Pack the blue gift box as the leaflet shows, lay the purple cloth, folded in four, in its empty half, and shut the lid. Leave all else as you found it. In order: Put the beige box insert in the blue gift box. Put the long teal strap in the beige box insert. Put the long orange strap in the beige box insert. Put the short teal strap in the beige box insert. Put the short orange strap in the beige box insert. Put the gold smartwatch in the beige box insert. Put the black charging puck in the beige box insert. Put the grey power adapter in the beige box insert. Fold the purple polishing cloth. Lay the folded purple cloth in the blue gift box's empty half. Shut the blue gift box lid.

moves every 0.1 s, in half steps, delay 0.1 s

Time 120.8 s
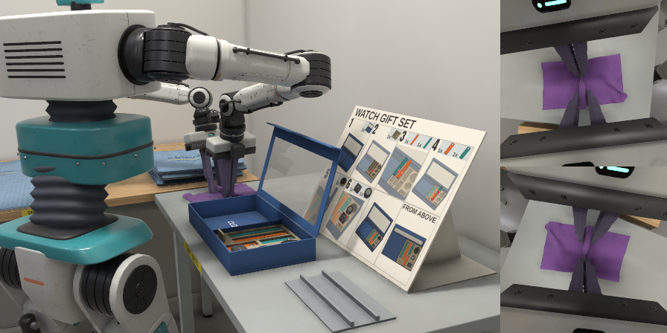C513 R479609623488597520585500553003e531522552 L471609635513597481416500446019e389528650

L500506502500500500495
L500506502500500500495
hold
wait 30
R500494498 L498492502
R500480498 L498478502
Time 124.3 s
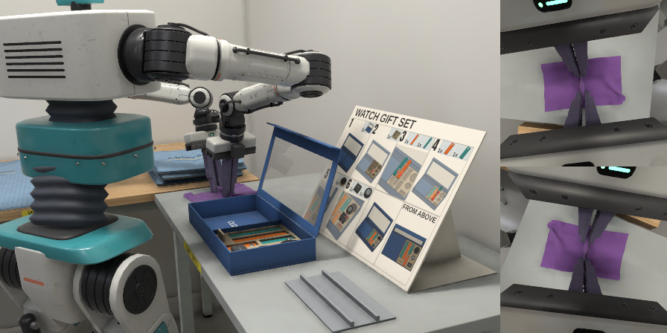C513 R479609623488597520585500553003e531522552 L471609635512597480415500447007e390528650

R500460500 L500460502
R502446498 L500446500
R502432500 L500434500
R500422500e506456499 L500422500e499454510
R498416500498498500500 L498418500
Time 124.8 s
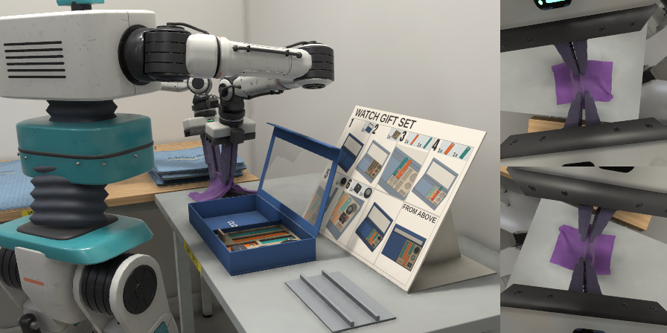C513 R479596623488597520585500553003e532517551 L471596636512597481416500446007e388522652

R497418496 L497418496
R488424486 L490424487
R481430475 L481430475
R472434464 L470434464
R467438460e501486496 L465438457e477462509
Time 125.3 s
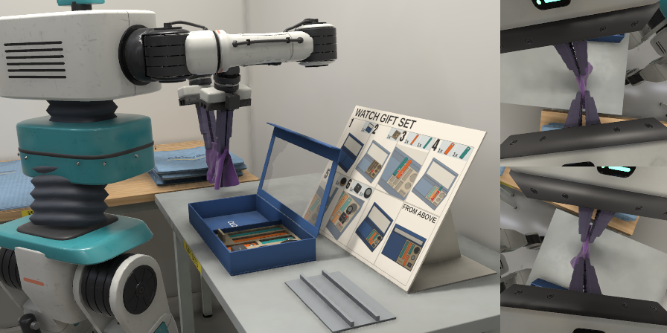C513 R477574620488597519584500554003e533506550 L469575633512597481416500446007e386511655

R465442457e499466496 L465442457
R467448460e499454494 L469446460
R474456468 L474456466
R481468475 L481468475500500502500
R490484487 L489484489
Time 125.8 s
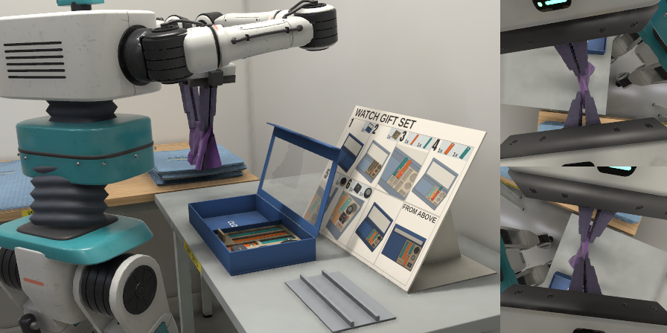C513 R468559609488597519584499554003e533497548 L460559622513597481416500446007e380502657

hold
hold
hold
hold
hold
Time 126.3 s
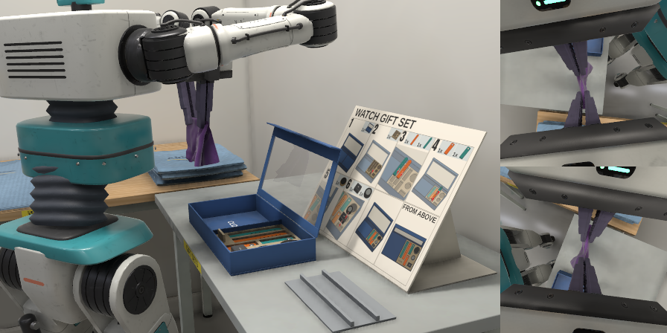C513 R466557608488598519584500554003e533496548 L458557620512597481416500446007e380501657

hold
hold
hold
hold
hold
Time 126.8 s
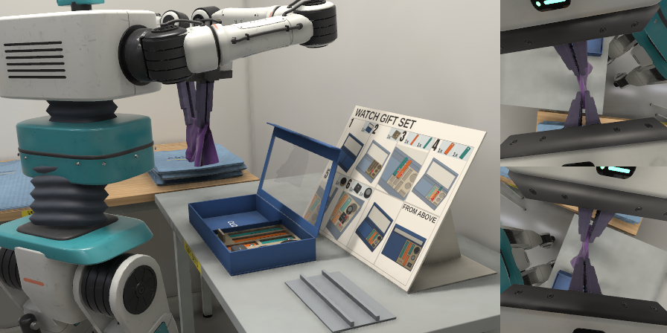C513 R466557608488598519584500554003e533496548 L458557620512597481416500446007e380501657

hold
B499500496
B499500487
B500500475
R502500498 L502500498 B501500462
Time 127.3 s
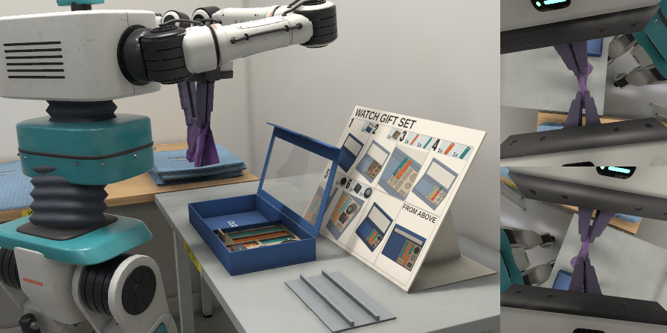C513 R467557606489598519585500552003e533496546 L459557619512597481415500448007e382501657

L502500498 B500500451
B500500442
B500500435
R500500498500502500500 B500500430
B500500427
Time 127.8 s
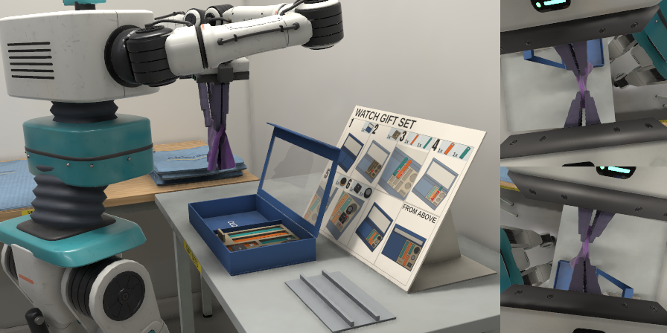C513 R479557592492598521594500534003e531496520 L474557606507597479406500466007e405501659

L500500498 B500500426
B500500428
B500500432
B500500438
B500500446
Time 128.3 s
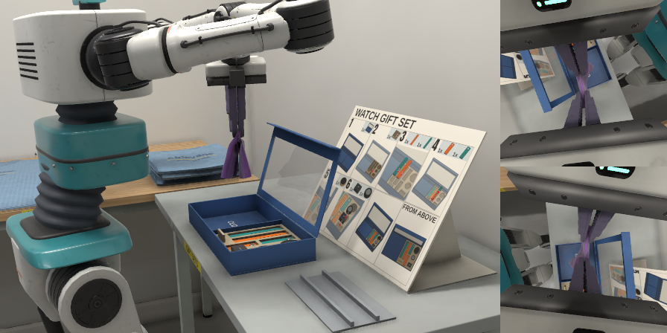C513 R490557571498598522600500509003e520496485 L488557586502597478400500491007e438501653

L500500502 B500500455
R500500502 B500500466
B500500479
R500500502 L500500502 B500500491
R500500502
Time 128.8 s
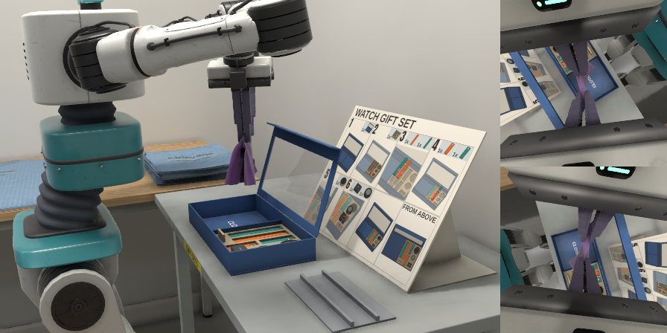C513 R494557555502597522600500491003e510496467 L495557570498598478400500508007e455501646

L500500502
hold
hold
hold
hold
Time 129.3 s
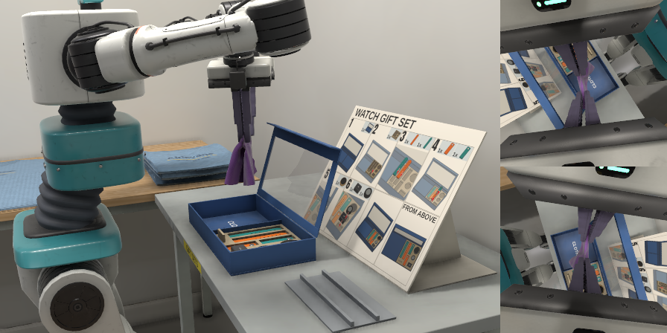C513 R494557555502598522600500490003e510496467 L495557570498597478400500509007e455501646

hold
R502500502500494500500 L500500502500494500500
R503502504500488500500 L498500504500488500500
R505506507502482500500 L495504505500484500500
R507510509502476500500 L495510507500478500500
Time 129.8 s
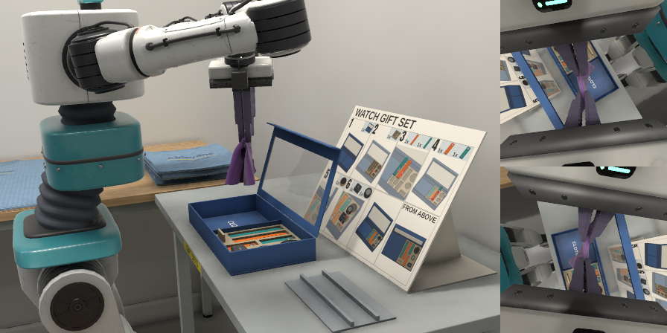C513 R494557555501598522600500495003e510496467 L495557570499597478400500504007e454501647

R511520509500470500500 L495520509500470500500
R510530513500466500500 L493530511500466500500
R508532513500470500500 L495532509500470500500
R507530509500476500500 L495528507500476500500
R505524507500482498500 L495524505500482500500
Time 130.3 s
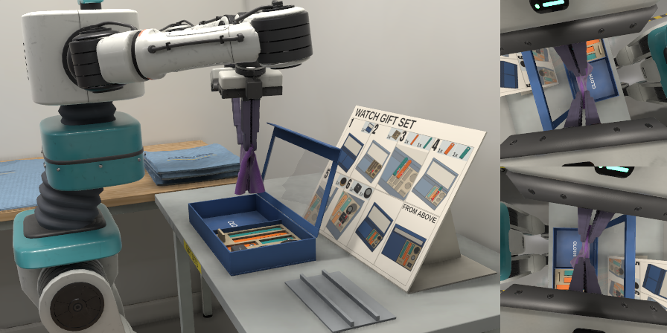C513 R497563558495597522597500522003e511501469 L493563573505597478403500478007e451503651

R505518505500488498500 L498520504500488500500
R504512502500494500500 L498512502500494500500
hold
hold
hold
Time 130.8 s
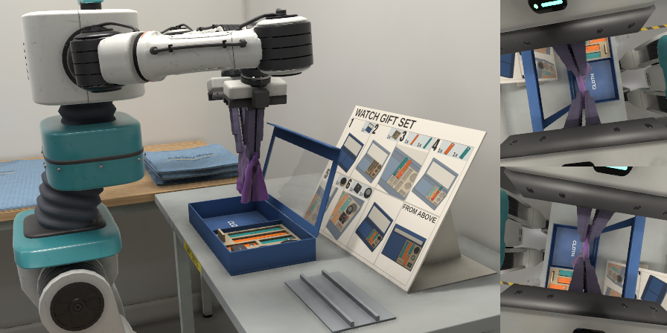C513 R498567559493597521595500532003e512504470 L493567573507597479405500468007e450505653

hold
hold
hold
R500498500
hold
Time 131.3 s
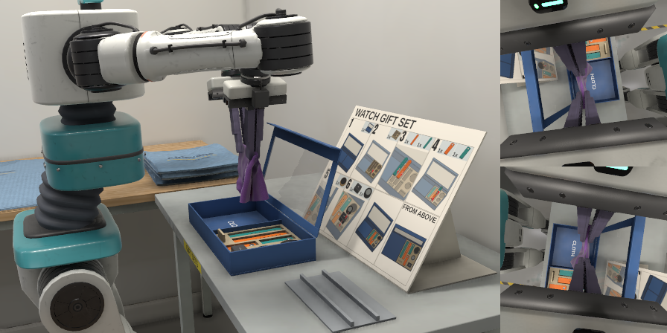C513 R498567559493597521595500532003e512504470 L493567573507597479405500468007e450505653

hold
hold
R502502502 L502502500
R504518502503498494500 L506516503501500494500
R508536503503500488500 L508536503503500488500
R514554504506500485500 L514554504506498485500
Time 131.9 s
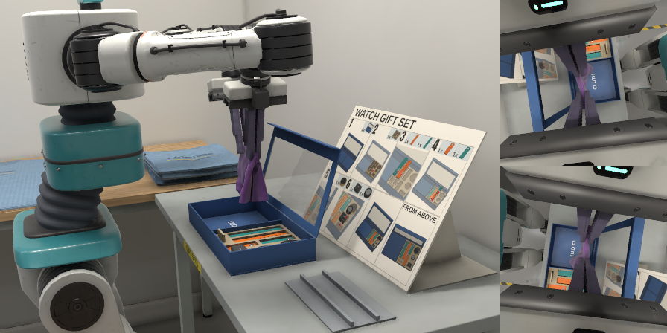C513 R498569560494597522594498533003e512505470 L493569574509597479405502468007e450506653

R514566504506500481500e501518494 L513564506506500481500e498520502
R500564500506500485500e500522498 L500564500506500485500e496520503
R481556494505500491500 L481558494503500490500
R463552487503500492500 L463552487501500492500
R452548482501500494500 L452550484501500494500
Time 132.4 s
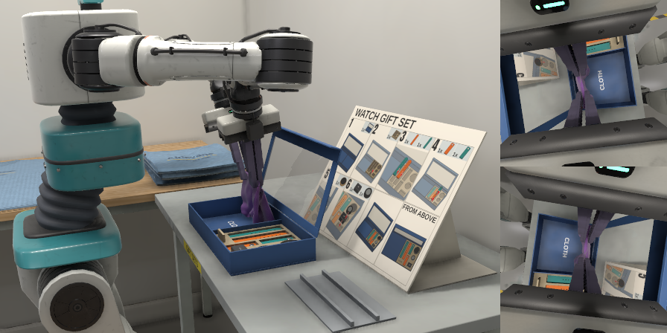C513 R499583560507596526593485532003e512511469 L494583574521596484407515468007e450512653

R448544481501500494500 L448546483503500494500
R448544481503500490500 L448544481505500491500
R454544482506500487500 L452542484506500487500
R460542485506500485500 L459540487504500484500
R469536490504500484500 L469536490504500486500
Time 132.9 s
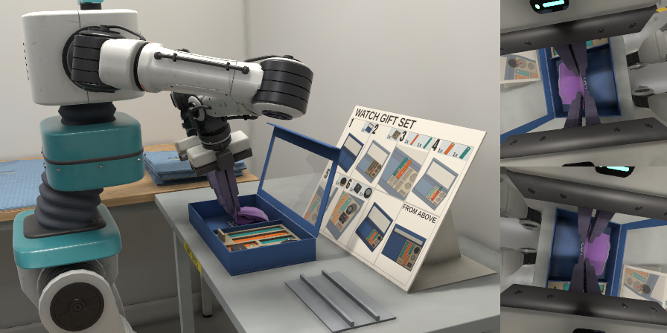C513 R485598555516594529592475531003e511522471 L480598569531594487409526469007e450522651

R479528493504500486500 L479530491505500489500
R485520494503500490500 L485522494505500491500
R488516497503500492500 L488514497503500492500
R494508499 L494508499
hold
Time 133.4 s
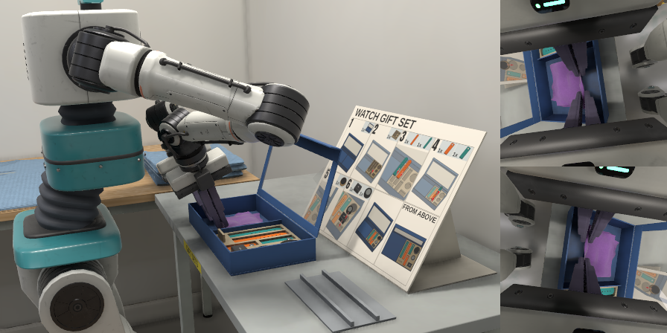C513 R479605553527591533588463530003e509532474 L474605567541591490412537470007e450530647

hold
hold
R500500500500500500510 L500500500500500498506
hold
hold
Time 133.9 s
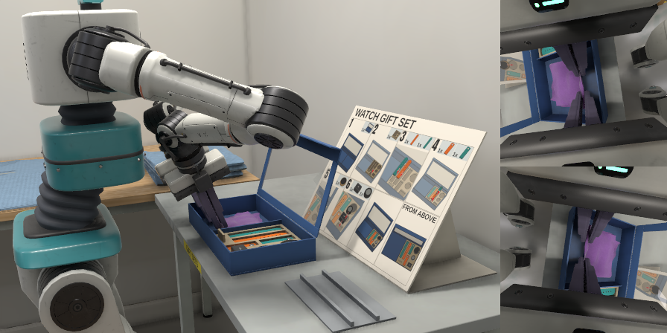C513 R478606553527590533588463530003e509533475 L473606567542590491412538470007e450531647

hold
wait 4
R500496500 L500494500
R498488498 L498486500e506486499
R496480498 L496480499500500502500
R496476499499500504500 L494474501499500504500
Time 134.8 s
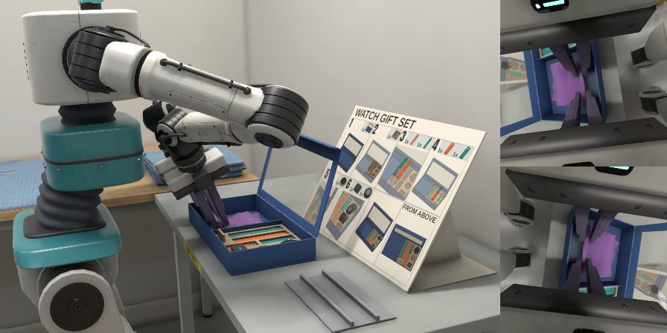C513 R478604553527590533588463530013e509532475 L473604567542590491412538470013e451530647

R498470500497500512500 L490470515497500512500
R500464498491500521500 L490466531493500521500
R502460498488498529500e509442479 L489460543490500529500
R504456499488500535500e507436475 L486456551488500535500
R504456501490500533500 L488456547488500533500
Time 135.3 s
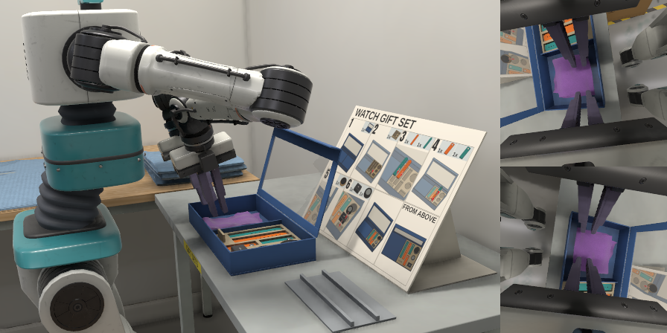C513 R478595552513595528592478532013e511522471 L471595573528595486408523468013e446520656

R502464502491500527500 L491464537491500527500
R500476500494500519500 L493476523494500519500
L497490510
hold
hold
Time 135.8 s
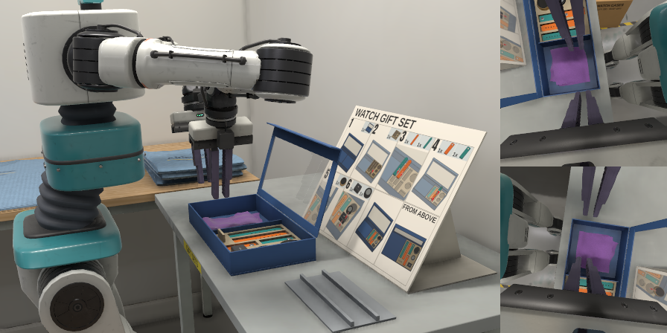C513 R479587552493597521595500533013e511514468 L469587582508597479405500468013e436512665

hold
hold
R512478503499500496523 L497486520502500500500
R527452507497502492500 L493470541504500501500
R541432513496502487500 L490456559504500502500
R549416514494502483500 L489446573506500503500
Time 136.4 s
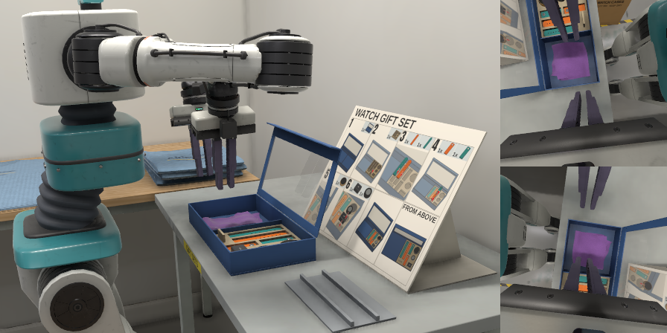C513 R482582553496598521595497532014e512511469 L468584586507598480405501467013e433510668

R557406515494502481500 L487438583508500503500
R560402518494502481500 L485436587510500503500
R566404518493502479500e496434530 L487436587510500503500e435466522
R572414521493502479500e494438530 L489436589507500505500e435470516
R578442524495502479500 L487434589507500505500
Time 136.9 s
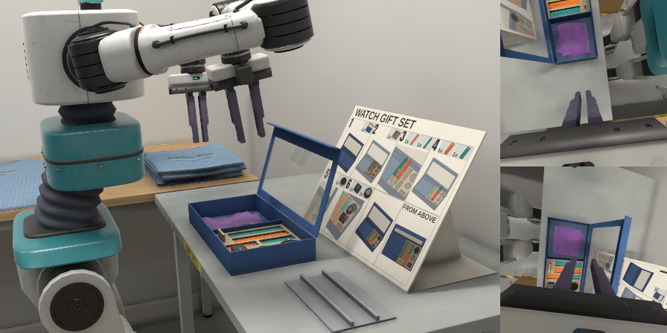C513 R498556557514598515593482531036e512495476 L464567609506599487405501467013e413501676

R580472524494502481500 L487434589510500503500
R568498519496500485500 L487436589510500503500
R553516515497500490500 L487436589509500505500
R531526510 L487436585509500505500
R516526504 L488440579510500503500
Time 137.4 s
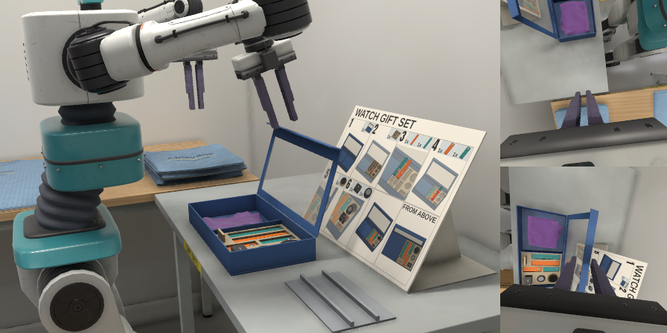C513 R517550563528596510590470531036e512490483 L461548633502600493405500468013e398497678

R506516501500500498500 L491452567508500503500
L493462554506500503500e488486498
L495472538506500501500
L497480526
L498490516
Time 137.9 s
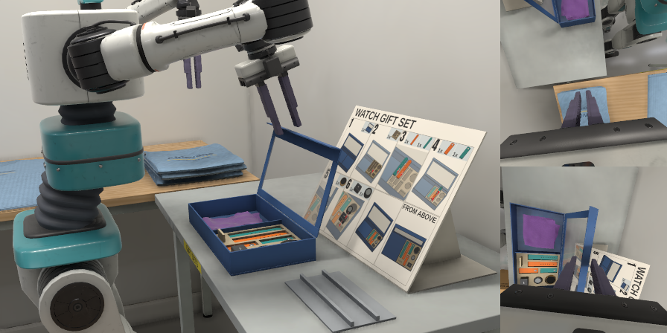C513 R519553564529595510590469531036e512492483 L458535651501600499405500468013e393495678

hold
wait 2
R500502500
R502508502
R502510502
R502510500
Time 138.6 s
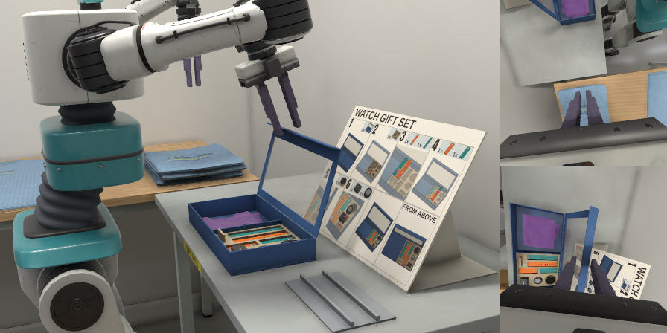C513 R519554564529595510590469531036e513492483 L458535652500600500405500468013e393494678

R504510501
R504510502
R504510502502500500500
R504512502
R502512500
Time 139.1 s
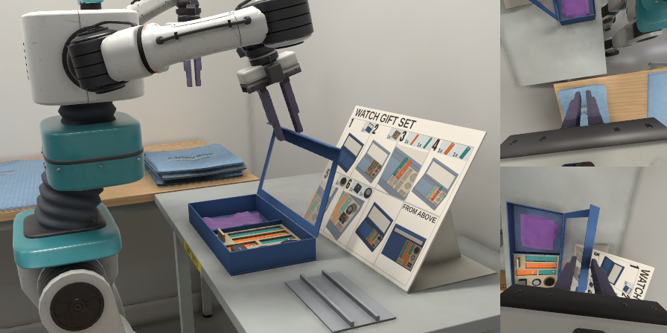C513 R520557564529595510590469531036e513494483 L458535652500600500405500468013e393494678

R502508500
R502504500
hold
hold
R490498497
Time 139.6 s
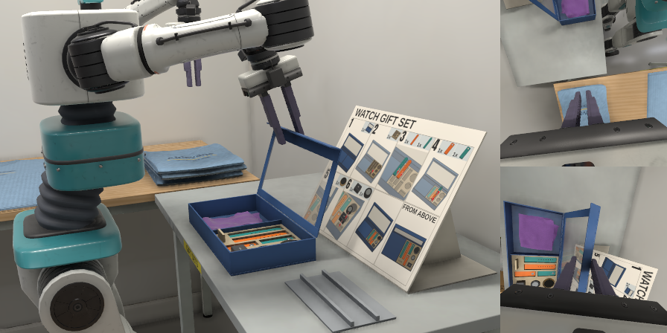C513 R520559564529595510590469531036e513495483 L458535652500600500405500468013e393494678

R481498494
R475496491
R469494488
R461492487
R455492486
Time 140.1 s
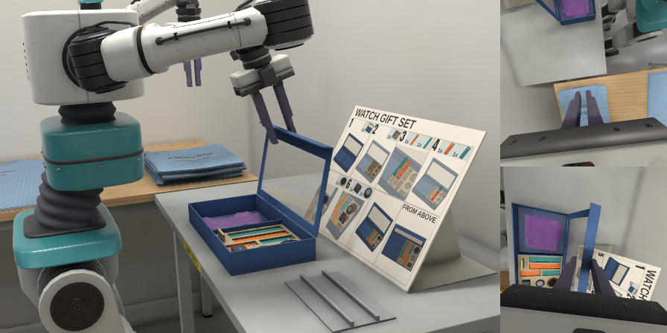C513 R515558562529595510590469531036e513494482 L458535652500600500405500468013e393494678

R456498484
R458506485
R458514485e499498504
R459522487e499496508
R463526487e501506508
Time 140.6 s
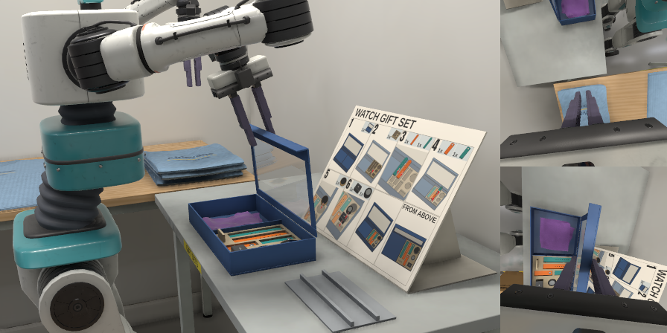C513 R503558558529595511590469531036e513493482 L458535652500600500405500468013e393494678

R469526490
R483518494
R494506497
hold
R500500500
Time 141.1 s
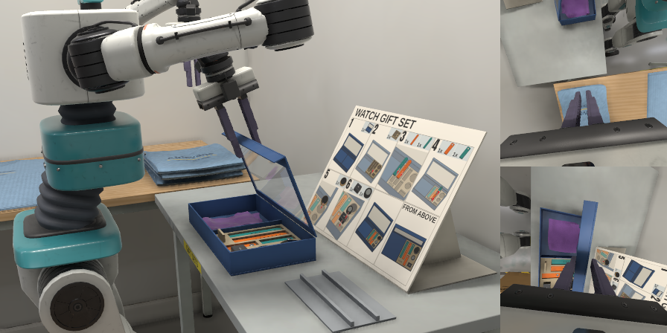C513 R496564556529595511590469531036e513495483 L458535652500600500405500468013e393494678

R500500500500500500540
R500500500500500500540
R500500500500500500540
R500500500500500500540
R500500500500500500540
R500500500500500500536
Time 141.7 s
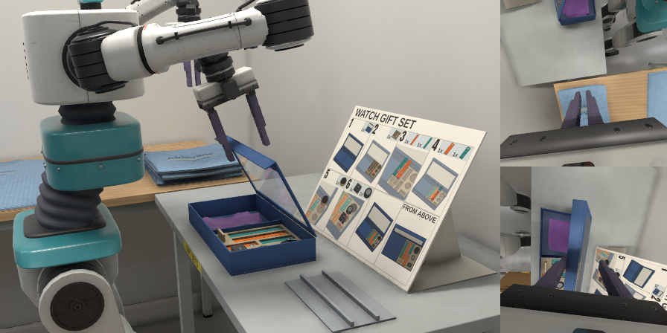C513 R496564556529595510590469531076e513495483 L458535652500600500405500468013e393494678

hold
hold
R498502500
R492510497
R483520494
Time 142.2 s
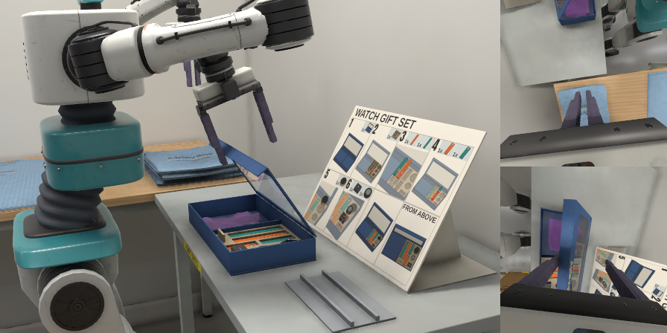C513 R496564556529595511590469531112e513495483 L458535652500600500405500468013e393494678

R475530491498500502500
R469538490
R465546488498500504500
R467550488499500506500
R469552490499500506500
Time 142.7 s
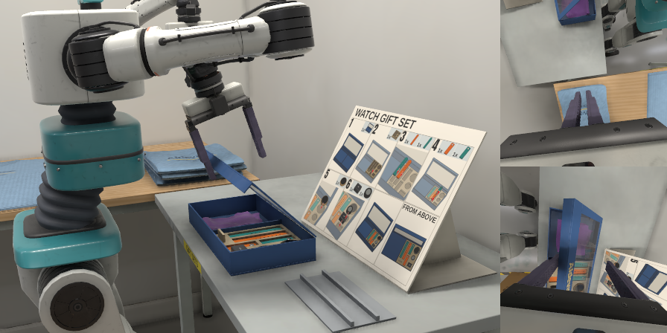C513 R488573553527596509591471531112e514500487 L458535652500600500405500468013e393494678

R473554491497500508500
R477556493497500508500
R481556494497500506500e501532506
R485550494499500506500e497526506
R488542497499500504500
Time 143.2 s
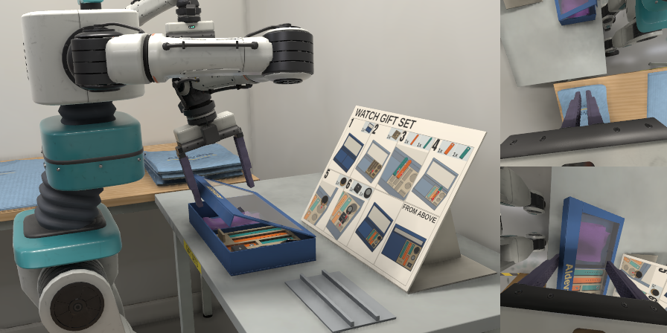C513 R482587551522597507592477532112e514509489 L458535652500600500405500468013e393494678

R492534497
R494526497
R494516497
R494510499
R494506499
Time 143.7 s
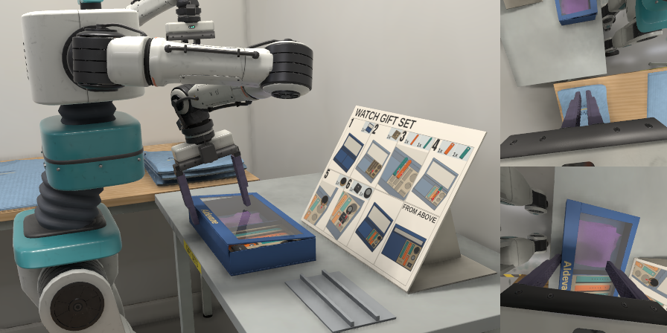C513 R479597550520598507593479532112e514515490 L458535652500600500405500468013e393494678

hold
hold
hold
R498486498
R496472498
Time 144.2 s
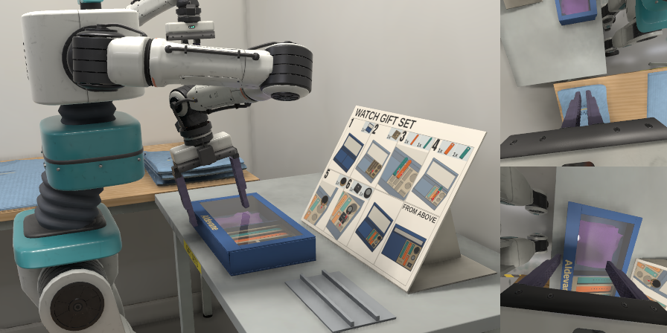C513 R478598550520598507592479532112e514516491 L458535652500600500405500468013e393494678

R494460501
R497448506
R501436508
R503426510
R502426512
